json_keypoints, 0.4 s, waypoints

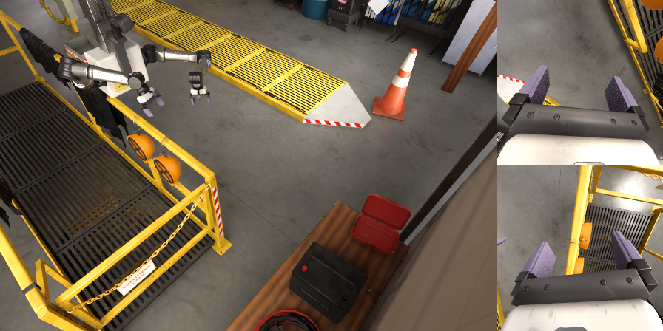R 615 -126 332, 39 14 -91, 34 -94 0, 94. L 563 222 157, 11 -1 -99, -76 -65 -8, 94. Base. Camera 1876 -732 1363, -45 48 -76, 73 68 -1
{"right": {"points": [567.9, -142.9, 441.3, 595.9, -72.0, 332.4, 634.7, -179.2, 332.3]}, "left": {"points": [550.2, 222.8, 276.5, 520.3, 185.1, 152.6, 606.6, 259.0, 161.8]}, "base": [0.0, 0.0, 0.000]}

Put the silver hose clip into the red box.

{"right": {"points": [568.1, -143.0, 441.5, 596.1, -72.1, 332.7, 634.8, -179.3, 332.5]}, "left": {"points": [574.1, 212.7, 276.5, 593.8, 162.0, 155.4, 637.3, 266.0, 172.5]}}
